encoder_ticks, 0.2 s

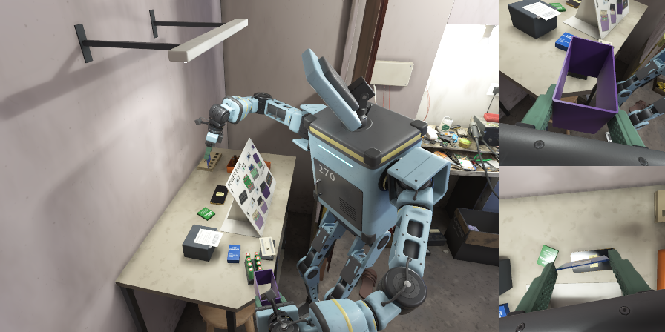R joints 113 86 -90 113 78 -88 60, 423 -504 265, 27 -16 -95, -55 -84 -1, 68. L joints 81 38 -73 55 -46 87 -100, 530 207 143, -27 -82 -50, -95 32 -1, 59. Torso joints 488. Base. Camera 833 641 973, -40 -73 -55, -87 49 -1
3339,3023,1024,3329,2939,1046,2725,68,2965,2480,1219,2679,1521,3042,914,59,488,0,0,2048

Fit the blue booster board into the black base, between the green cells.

3398,2934,944,3320,2949,1055,2798,59,2962,2477,1218,2673,1522,3043,910,50,489,0,0,2048
